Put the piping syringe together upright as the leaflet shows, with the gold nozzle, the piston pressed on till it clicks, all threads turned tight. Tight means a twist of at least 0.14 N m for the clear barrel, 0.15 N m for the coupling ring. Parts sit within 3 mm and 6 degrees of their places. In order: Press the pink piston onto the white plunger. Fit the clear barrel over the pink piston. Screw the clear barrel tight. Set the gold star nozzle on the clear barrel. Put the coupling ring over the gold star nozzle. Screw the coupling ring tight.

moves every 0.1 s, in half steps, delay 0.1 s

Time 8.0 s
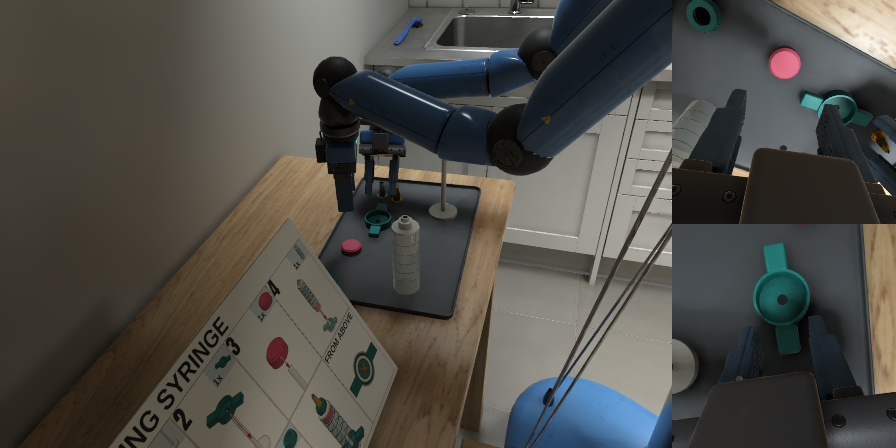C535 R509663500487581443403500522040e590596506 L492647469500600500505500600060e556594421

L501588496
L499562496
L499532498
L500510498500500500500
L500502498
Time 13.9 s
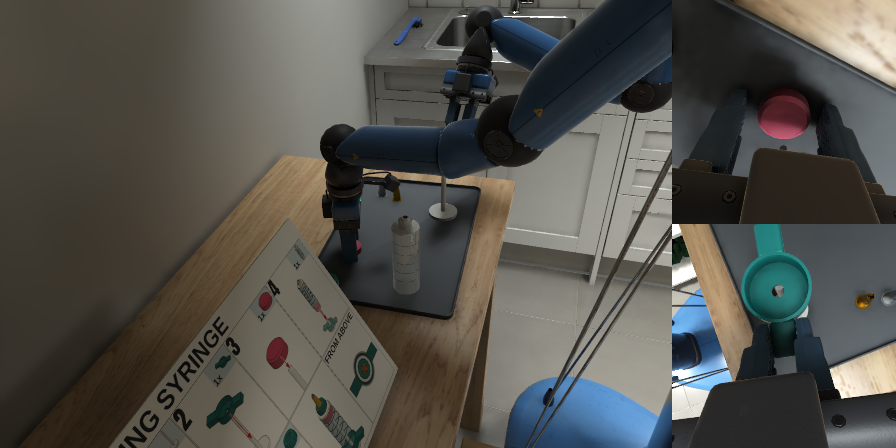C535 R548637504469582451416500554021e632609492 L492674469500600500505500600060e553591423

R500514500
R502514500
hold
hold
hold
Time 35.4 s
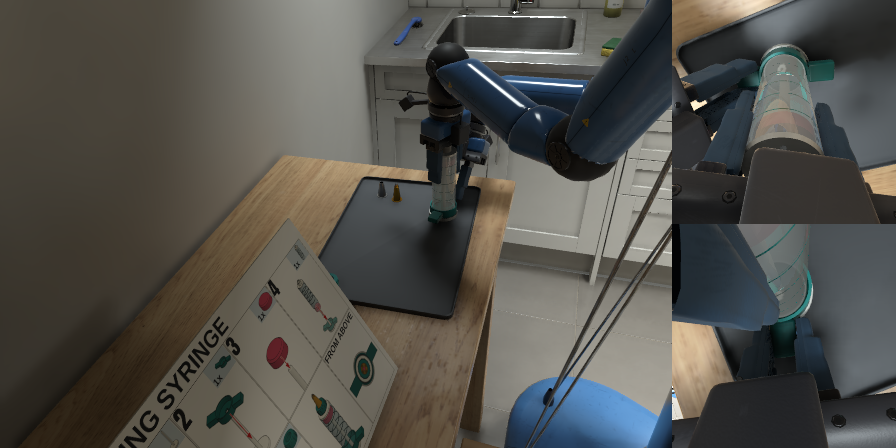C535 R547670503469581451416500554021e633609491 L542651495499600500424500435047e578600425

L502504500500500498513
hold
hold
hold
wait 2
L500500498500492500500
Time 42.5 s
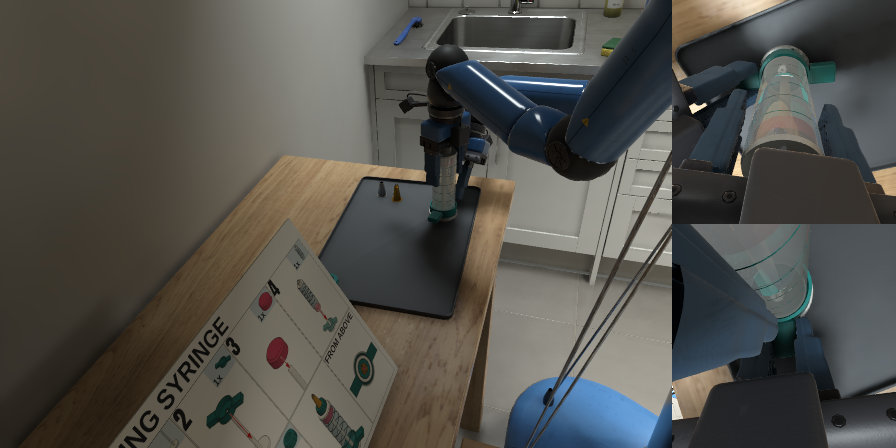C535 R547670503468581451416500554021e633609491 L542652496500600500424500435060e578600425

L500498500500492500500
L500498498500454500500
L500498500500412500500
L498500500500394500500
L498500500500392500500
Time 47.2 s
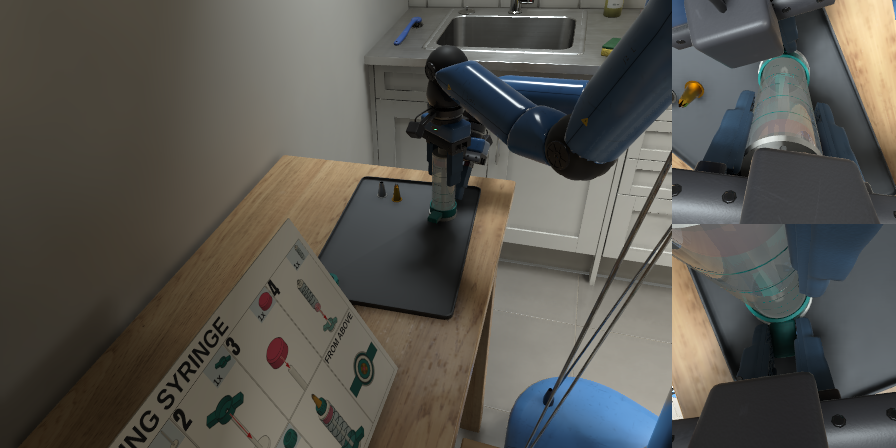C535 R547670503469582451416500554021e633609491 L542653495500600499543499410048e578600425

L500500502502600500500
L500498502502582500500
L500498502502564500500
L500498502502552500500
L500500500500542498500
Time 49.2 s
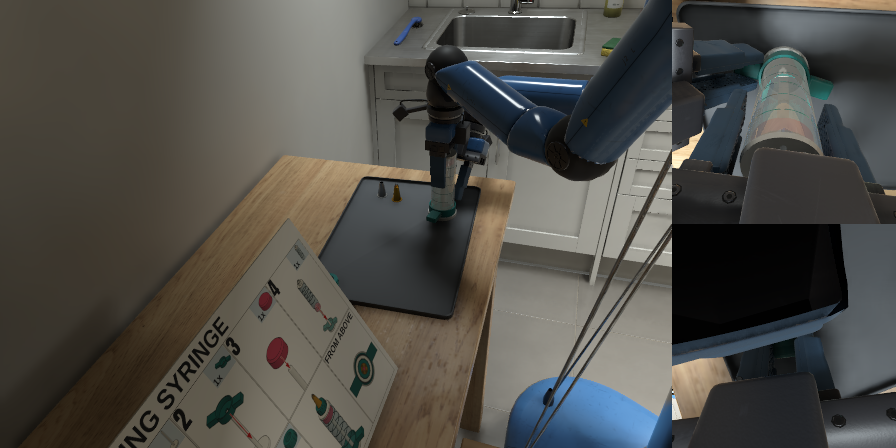C535 R547670503468581451416500554021e633609491 L542652495500600500455500411060e578600425

L502454500
L498428500502486500500
L494412500504462499500
L482420499504438499500
L463448499506418500500
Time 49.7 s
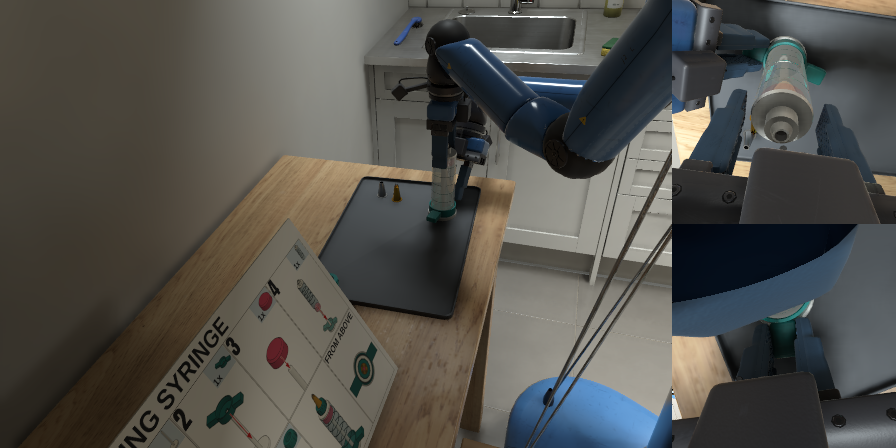C535 R547670503468581451416500554021e633609491 L541638495500600502467502406060e577600426

L444480502509408498500
L428508507509404496500
L428524523510404494500
L442530549510404492500
L459538564510404492500
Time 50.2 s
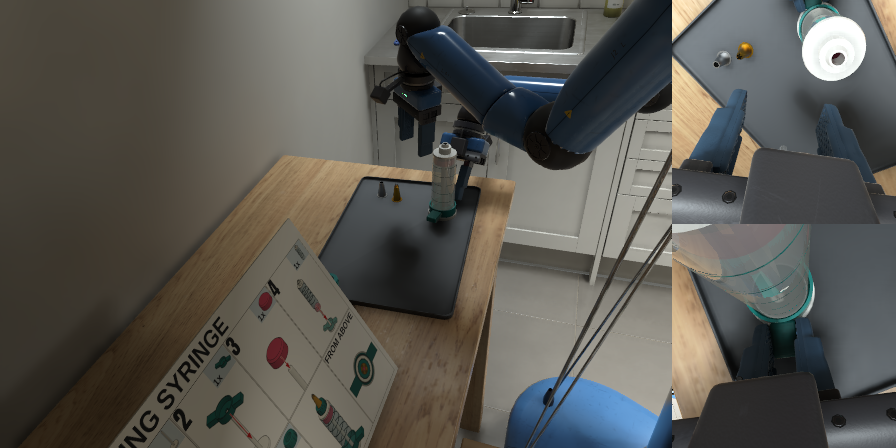C535 R547670503468581451416500554021e633609491 L526634498498600509550508414060e570596428

L474550563510404492500
L485564550511404490500
L492578531511406488500
L499578514511418488500
L501566504511436490500
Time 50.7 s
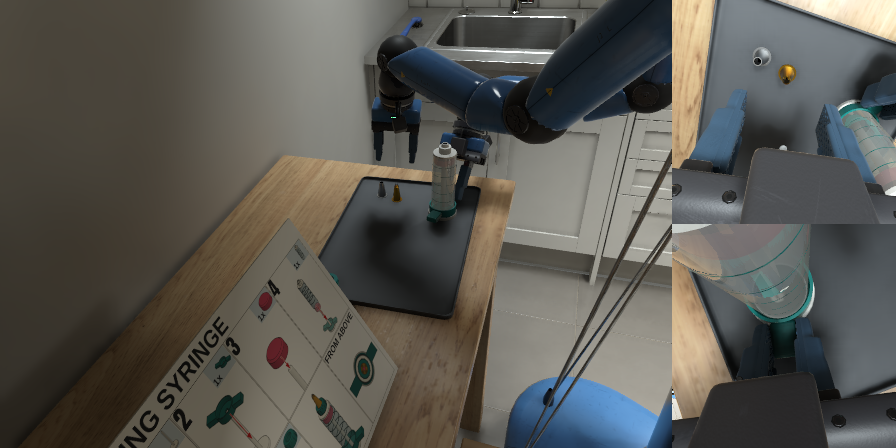C535 R547670503468581451416500554021e633609491 L518650511497599516599505488060e565590436

L502544500508458494500
L502518500
L502502500500496500500
hold
hold
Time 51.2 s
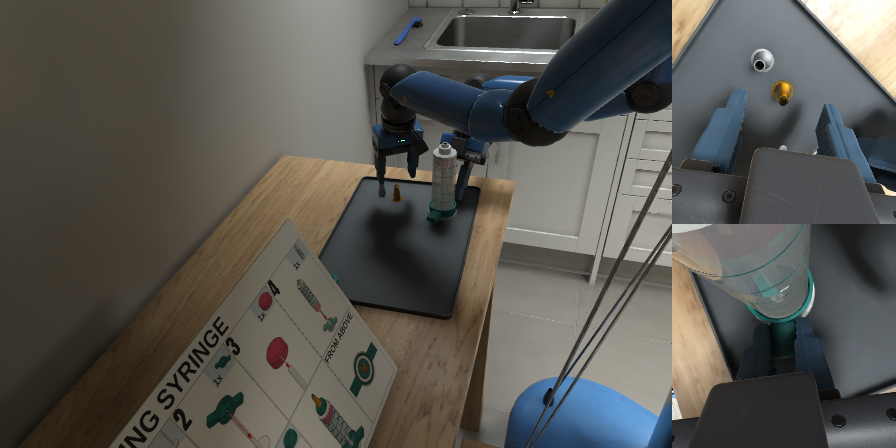C535 R547670503469581451416500554021e633609491 L519660512496598519598500522060e565591435

L500518502500502500480
L500538502
L500544500
L500540500
L500532500
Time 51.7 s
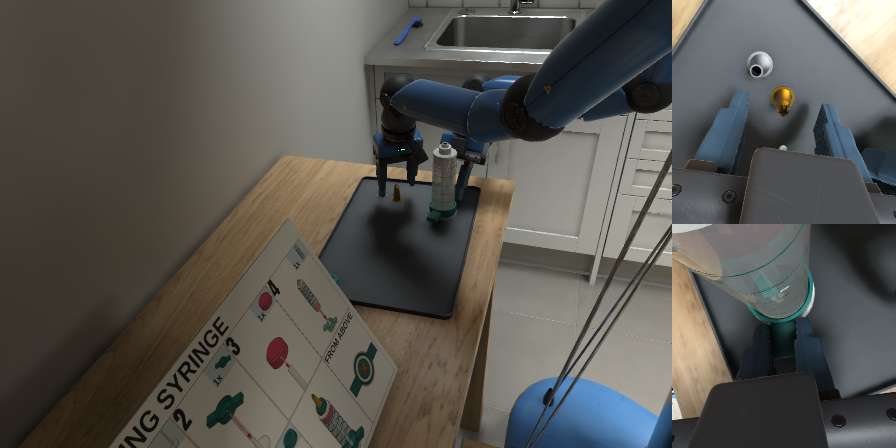C535 R547670503469581451416500554021e633609491 L519666512496598519598500521048e564589437

L500522500
hold
L500502500
L500500500
hold
L500500500500500500473
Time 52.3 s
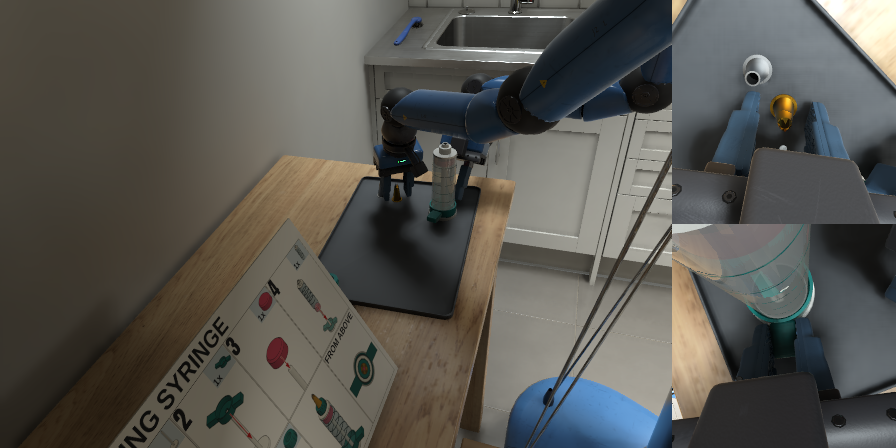C535 R547670503469581451416500554021e633609491 L519672512496598519598500521040e563588438

hold
hold
hold
hold
hold
L500494500
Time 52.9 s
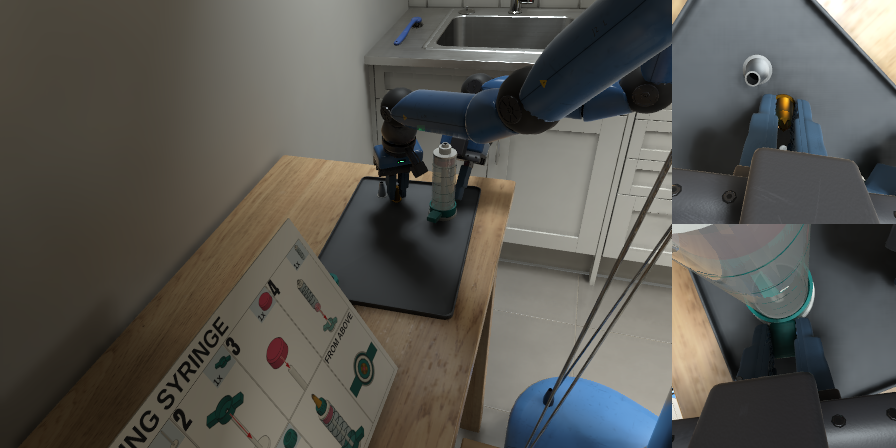C535 R547670503469581451416500554021e633609491 L519672512496598519598500521015e563588439

L500470500
L500442498
L503414497500498500500
L507398496
L517396490500494500500
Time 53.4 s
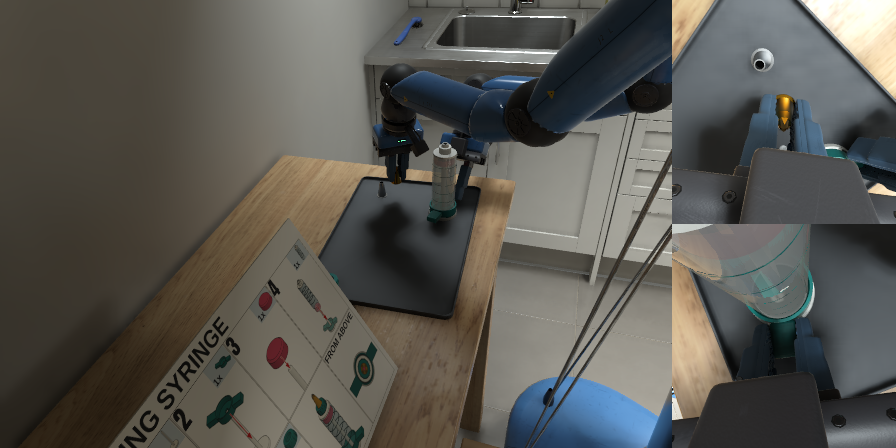C535 R547670503469581451416500554021e633609491 L519657512496598520598500522015e566591435

L530400479500490500500
L545408468498486500500
L560420459498482500500
L570436452500478498500
L573452448500478498500
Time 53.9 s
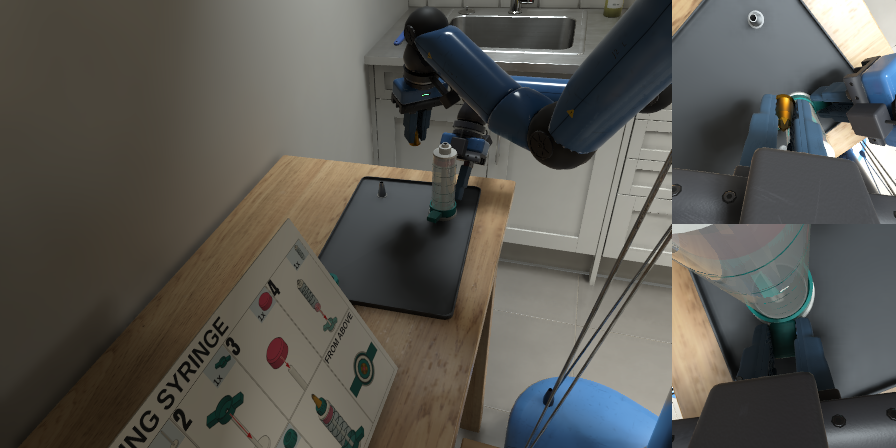C535 R547670503469581451416500554021e633609491 L530632504493598519594501534015e573597428

L560476457498482500500
L542498472498486500500
L522504485
hold
hold
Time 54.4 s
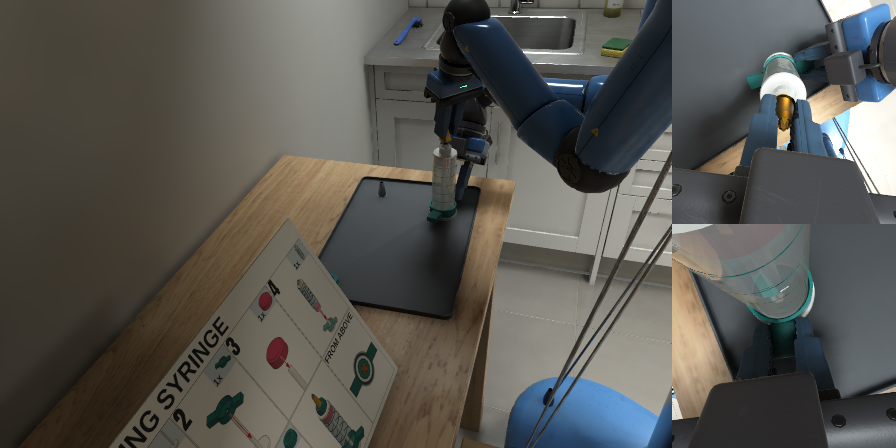C535 R547670503468581451416500554021e633609491 L542627495491598518589500546015e581603420

hold
L500506500
L502512500
L502514500
L500512502
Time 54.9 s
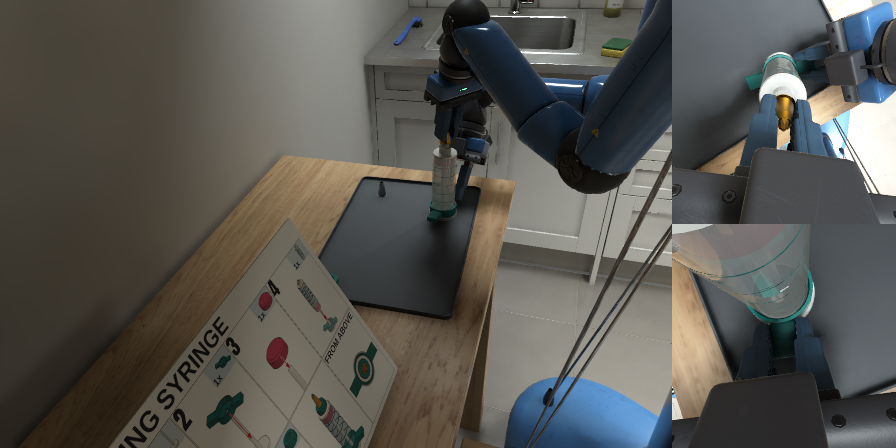C535 R547670503469581451416500554021e633609491 L542629495491598518589500545015e581603420

L500510502
L500510500
hold
hold
hold
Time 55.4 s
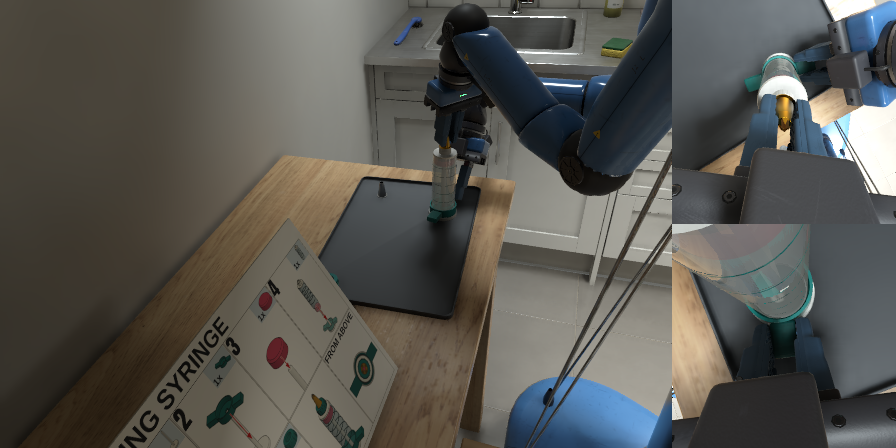C535 R547670503469581451416500554021e633609491 L542631495491598518589500545015e581603419

L500500500500498500539
hold
hold
hold
hold
hold
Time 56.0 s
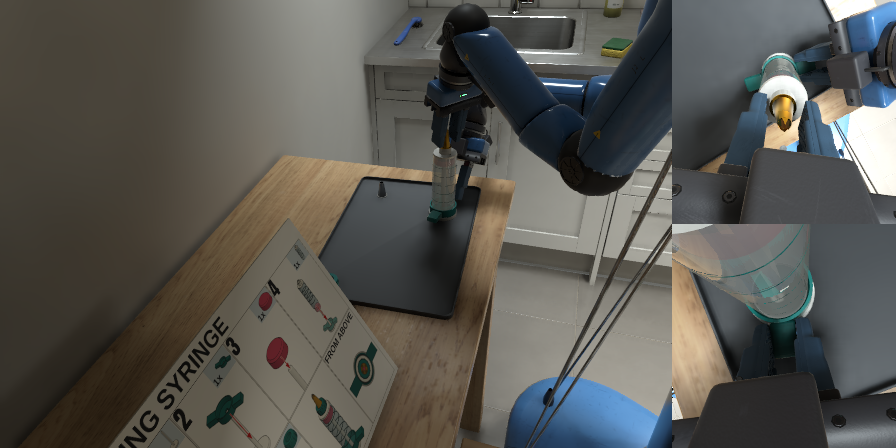C535 R547670503469581451416500554021e633609491 L542631495491598518589500546036e581603419

hold
hold
L500496500
L498472500500502500500
L493446496502504500500
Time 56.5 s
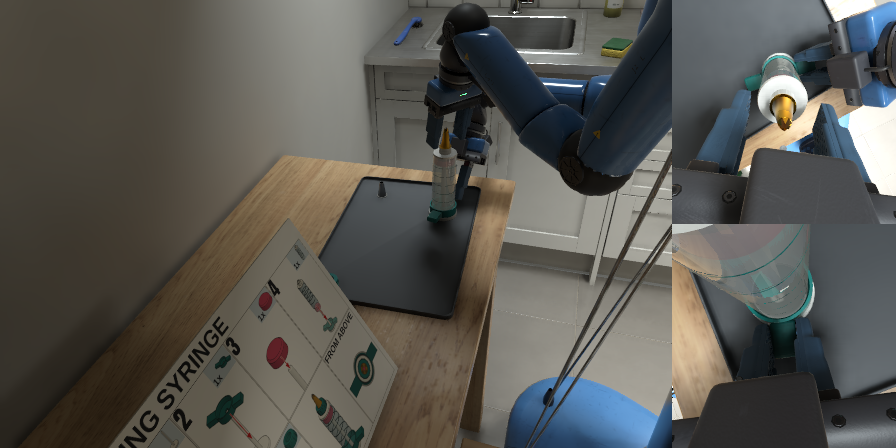C535 R547670503469581451416500554021e633609491 L542630495491598518589500546054e581603419

L469444478506506501500
L443460455510508502500
L428488441510508502500
L424516435508508502500
L421530437508508502500
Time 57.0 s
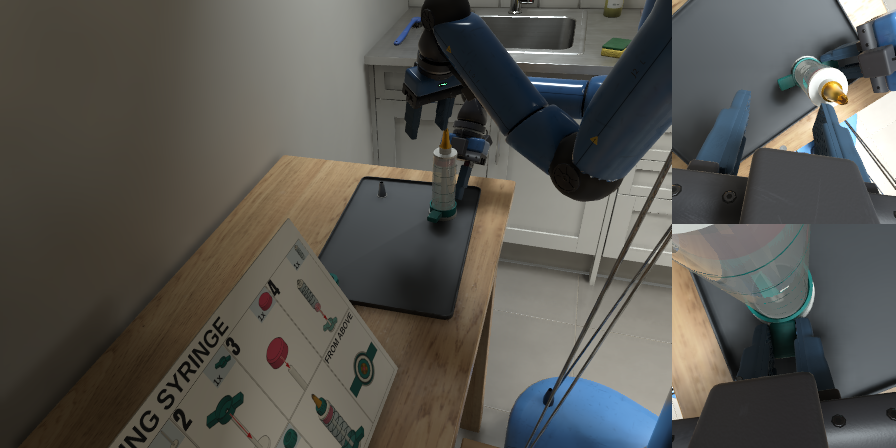C535 R547670503469581451416500554021e633609491 L529621485491596525592499540054e577603416

L423534437508508502500
L423534437507506504500
L424534435507506504500
L424534435507506504500
L423534437507506504500
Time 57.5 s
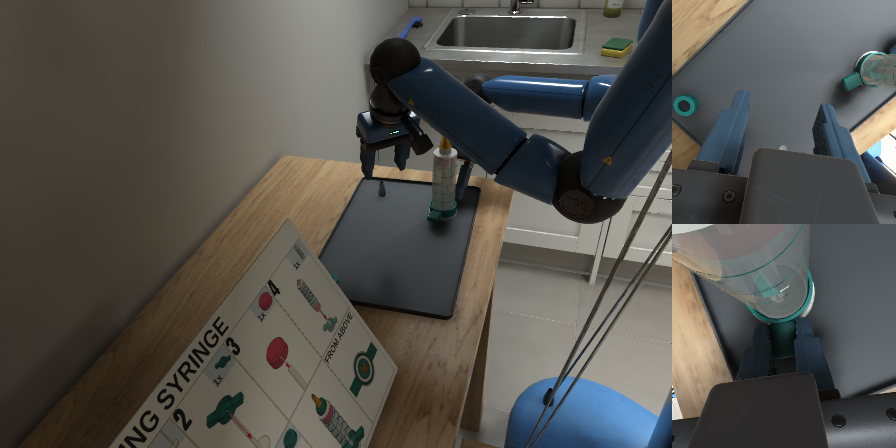C535 R547670503469581451416500554021e633609491 L508630467491594533594498533054e574605406

L423536437507506504500
L425538440507506504500
L430550443507506504500
L439564449507508504500
L452578461509508504500
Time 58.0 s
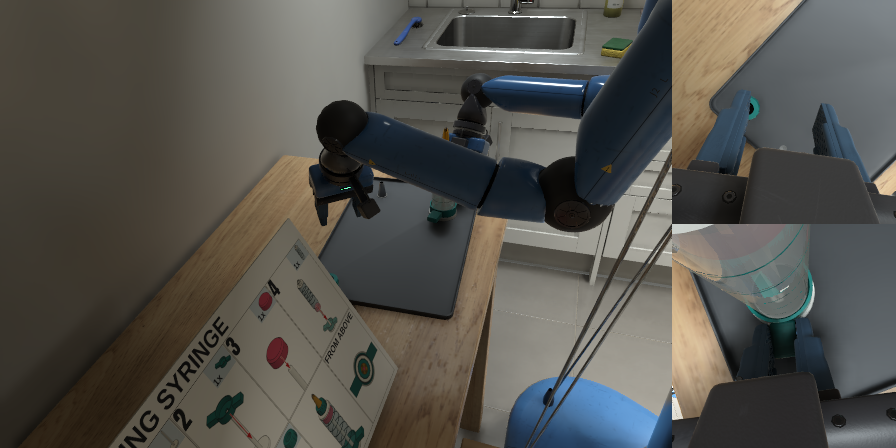C535 R547670503469581451416500554021e633609491 L487643451491591541596498527054e568604401

L467586475509506506500
L483576487505504505500
L495556497503504503500
L500528500
L502508500
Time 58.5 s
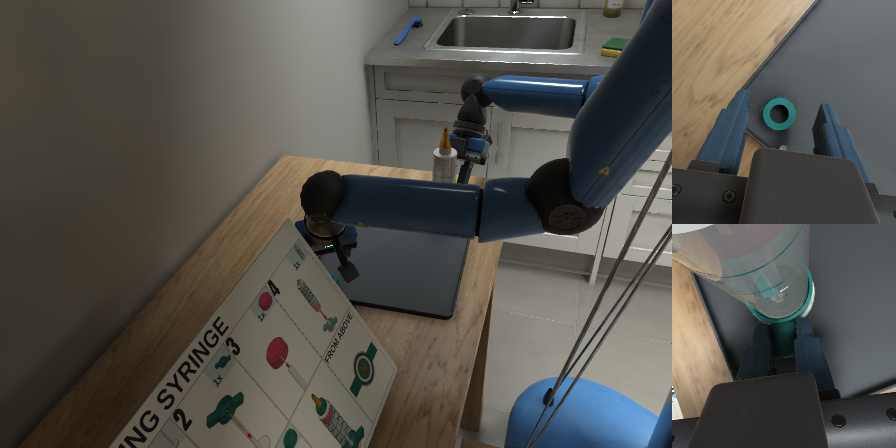C535 R547670503469581451416500554021e633609491 L481662446490588547598499521054e564603398

hold
hold
hold
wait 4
L500526502
L500550502
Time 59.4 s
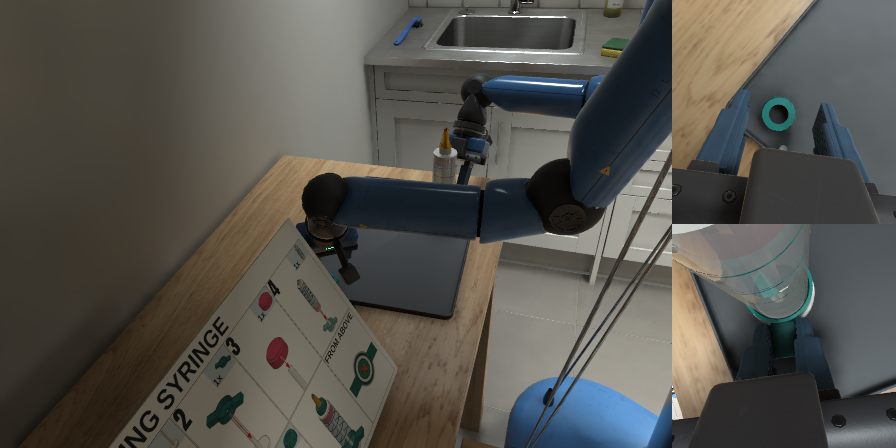C535 R547670503469581451416500554021e633609491 L481662446490588547598500521054e564603398

L500548502
L500534500
L500518500
hold
L500500500
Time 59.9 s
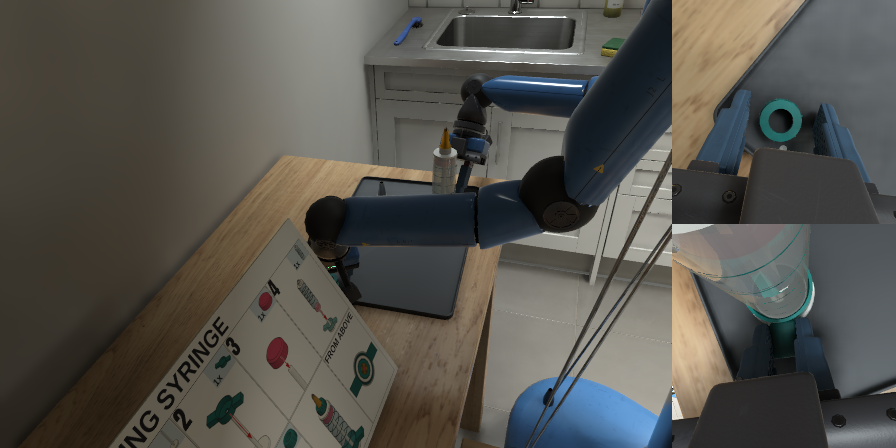C535 R547670503469581451416500554021e633609491 L481672446490588547598500521054e562602399

hold
L500500500500500500474
hold
hold
hold
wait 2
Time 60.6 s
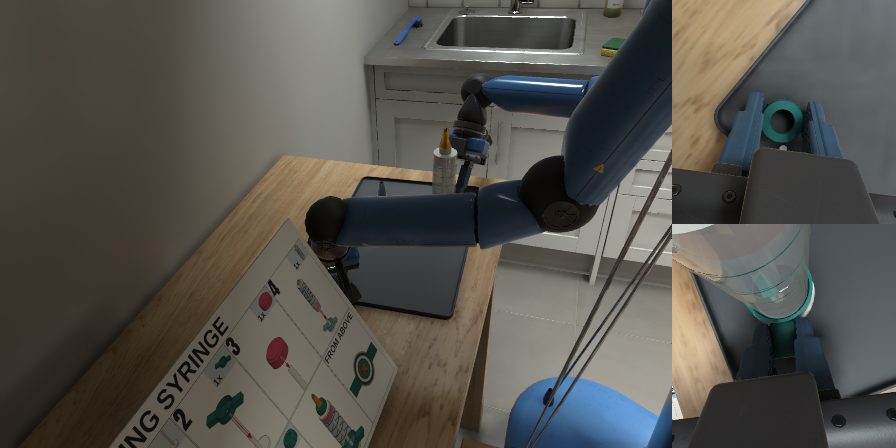C535 R547670503469581451416500554021e633609491 L481672446490588547598500521034e562602399

L502496500
L509474506500498500500
L519450515500496500500
L536434528500496500500
L551426542500494500500
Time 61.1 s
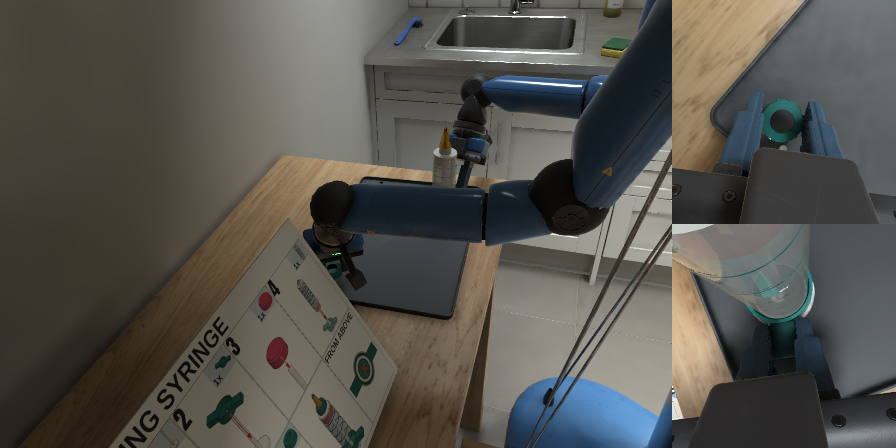C535 R547670503469581451416500554021e633609491 L484665448489588546597500523034e566604398

L560426548500494500500
L563428551500494498500
L565430552500494498500
L565432552500494500500
L563432551500494500500
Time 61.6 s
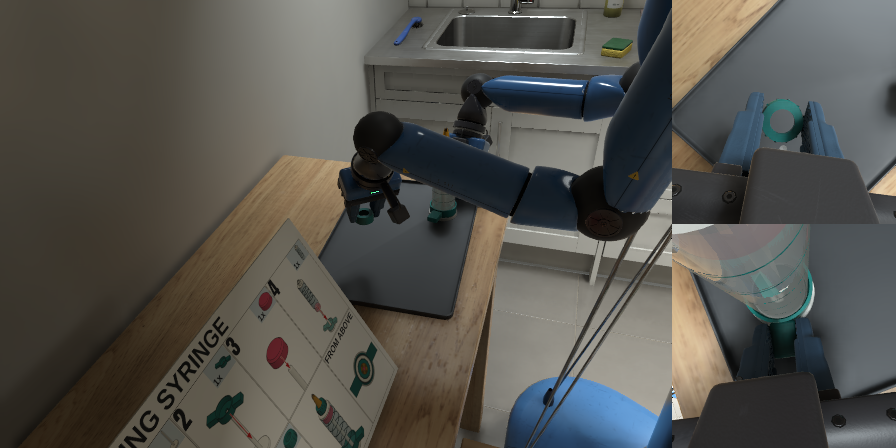C535 R547670503469581451416500554021e633609491 L501645462486588545596500529034e578607399

L563430551500494498500
L563432551500496498500
L563432551500496500500
L564432549500494500500
L564432549500494498500
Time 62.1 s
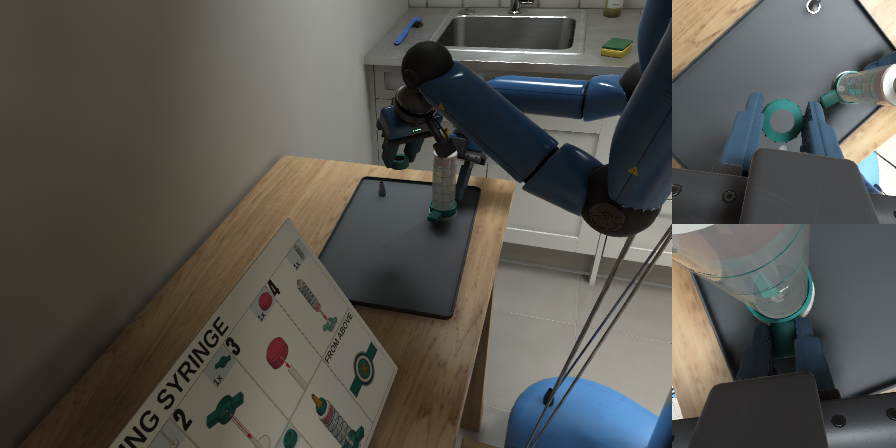C535 R547670503469581451416500554021e633609491 L519626475483588544594501535034e583608401

L563430551502494499500
L565434554502494500500
L569454555500492500500
L569480555500490498500
L552526540500492498500
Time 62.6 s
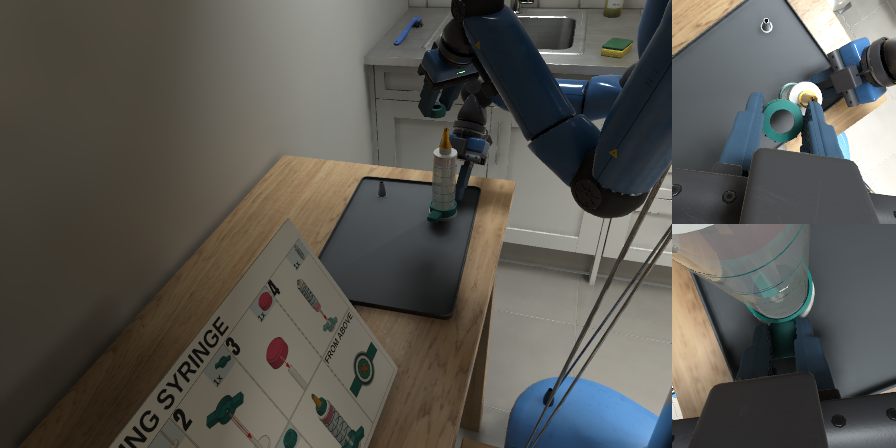C535 R547670503469581451416500554021e633609491 L537610490480588543591500542034e583606410

L528566521500494500500
L511574507502496500500
L502562500502498500500
L498552500
L500546500
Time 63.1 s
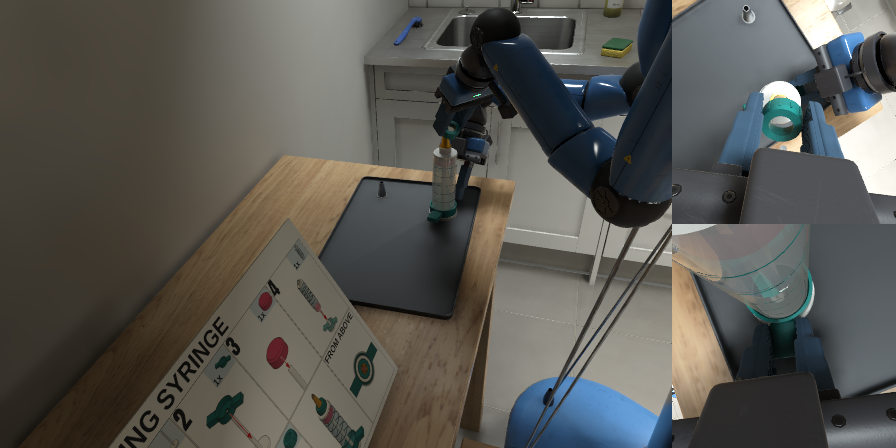C535 R547670503469581451416500554021e633609491 L543625494478588543589500546034e588608405

L500530500
hold
hold
hold
L498506500
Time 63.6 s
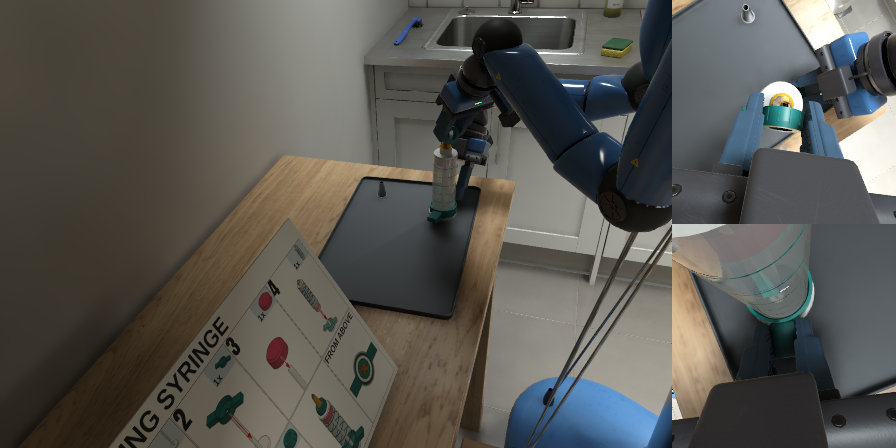C535 R547670503468582452416499554021e633609491 L543627494477587544589500546033e589608403

L500484500497498495500
L498464501502488490500
L496454501510474484500
L496468499518452469500
L496486499525432459500
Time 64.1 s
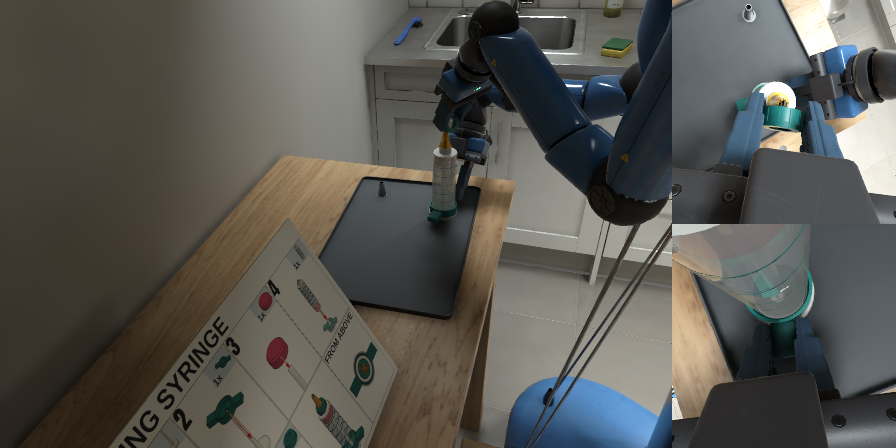C535 R547670503469581451416500554021e633610491 L543620494479587545580489559033e588608406

L496496501526426453500
L494500500527426449500
L496500501525426449500
L496500499526426447500
L498500500524428444500
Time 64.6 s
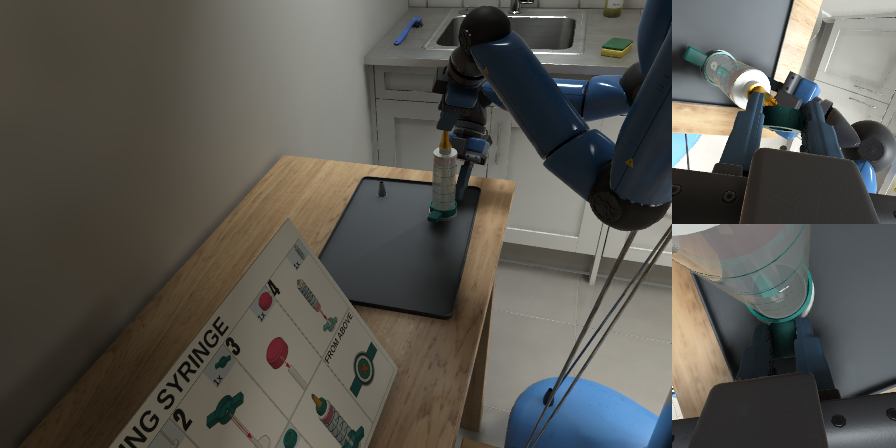C535 R547670503469581451416500554021e633609491 L541619495485583553511448585033e587608404

L498500500522430444500
L500504500521430443500
L501508502521430441500
L501512502520432439500
L502514500518434437500
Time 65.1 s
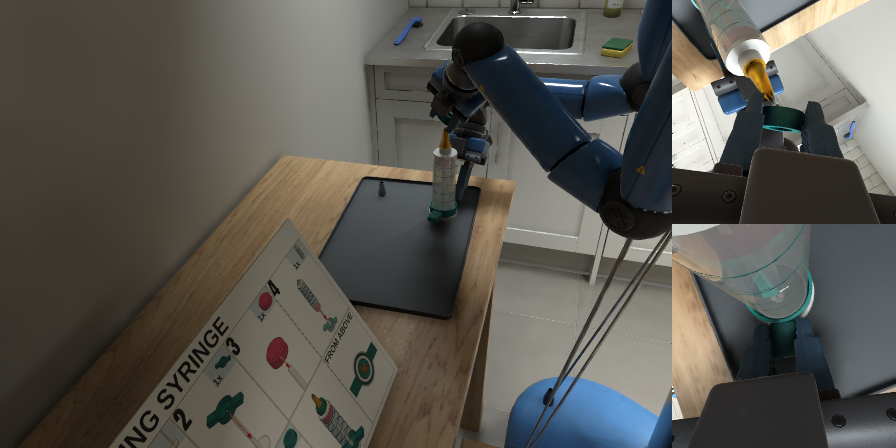C535 R547670503469581451416500554021e633609491 L541620495490578562431450552033e589609400

L502514500518434437500
L503514503516438438500
L503512503513450448500
L501508502509464463500
L500504500505482481500
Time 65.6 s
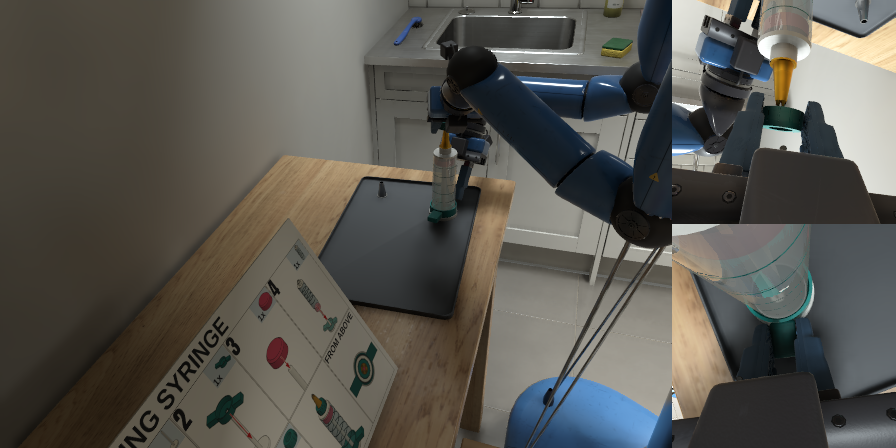C535 R547670503469581451416500554021e633609491 L542624495496572569400495499033e591609396

L500500500
hold
hold
L502518500
L504536499501498502500
L502542499
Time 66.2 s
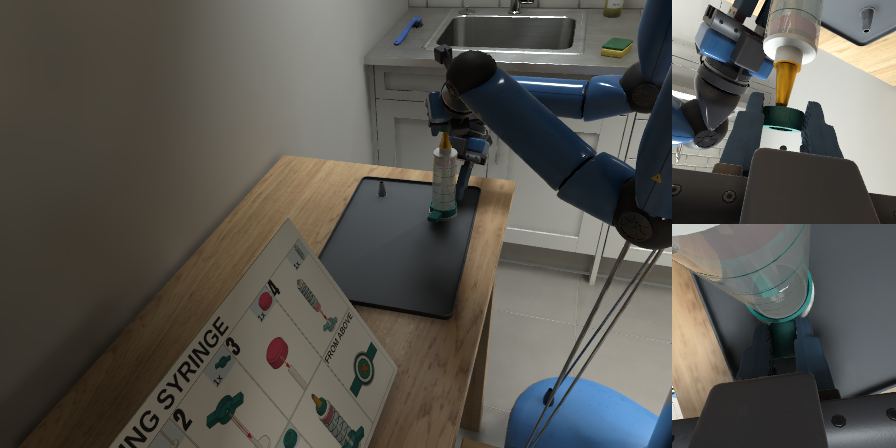C535 R547670503469581451416500554021e633609491 L542625495496571570400500494033e592609395

L500540498
L500532500
L500520500
L500510500
hold
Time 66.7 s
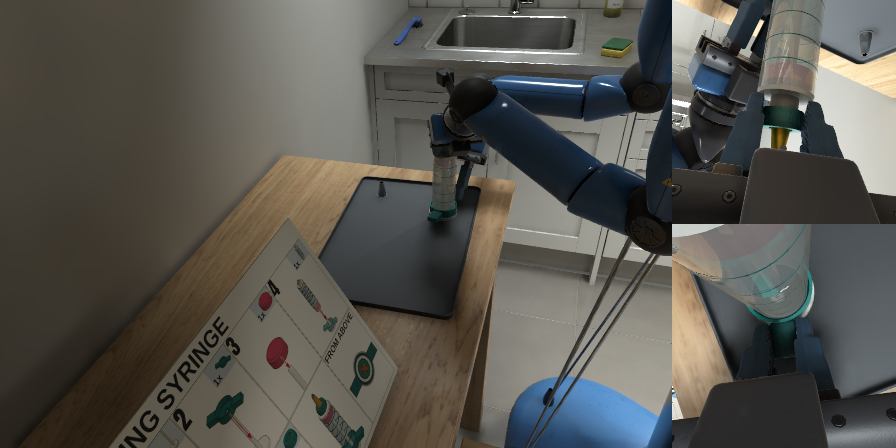C535 R547670503469581451416500554021e633609491 L542635495495571571400499493033e594609392

hold
L500504500500500500514
hold
hold
hold
hold
